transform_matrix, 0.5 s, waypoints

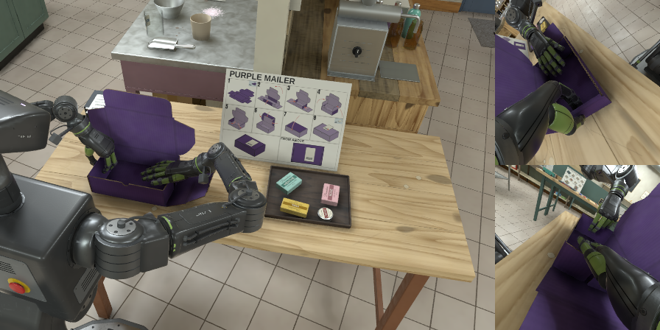R 464 -118 5, -20 25 -95, -4 96 26, 28, tips 55 104 75, 27 141 100, 4 153 102, -18 145 97, -40 125 80. L 456 120 51, -1 16 -99, -8 98 16, 12, tips 15 -35 123, 23 -62 125, 6 -62 125, -10 -42 57, -21 -41 52. Base. Camera -376 -567 1051, 70 17 -70, 28 -96 5
right matrix: -0.979 -0.044 -0.198 0.464 -0.093 0.965 0.245 -0.118 0.180 0.259 -0.949 0.005; gripper: 0.028; thumb: 0.055 0.104 0.075; index: 0.027 0.141 0.100; middle: 0.004 0.153 0.102; ring: -0.018 0.145 0.097; little: -0.040 0.125 0.080
left matrix: -0.997 -0.078 -0.009 0.456 -0.079 0.985 0.156 0.120 -0.004 0.156 -0.988 0.051; gripper: 0.012; thumb: 0.015 -0.035 0.123; index: 0.023 -0.062 0.125; middle: 0.006 -0.062 0.125; ring: -0.010 -0.042 0.057; little: -0.021 -0.041 0.052
base: 0.000 0.000 0.000

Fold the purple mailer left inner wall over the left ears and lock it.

right matrix: -0.975 -0.040 -0.218 0.463 -0.092 0.967 0.236 -0.119 0.201 0.251 -0.947 0.003; gripper: 0.029; thumb: 0.057 0.104 0.073; index: 0.027 0.143 0.097; ring: -0.018 0.145 0.098; little: -0.040 0.123 0.084
left matrix: -0.997 -0.078 -0.010 0.457 -0.079 0.984 0.160 0.114 -0.003 0.160 -0.987 0.049; gripper: 0.030; thumb: 0.015 -0.024 0.124; index: 0.024 -0.071 0.125; middle: 0.006 -0.071 0.125; ring: -0.010 -0.042 0.060; little: -0.021 -0.039 0.057
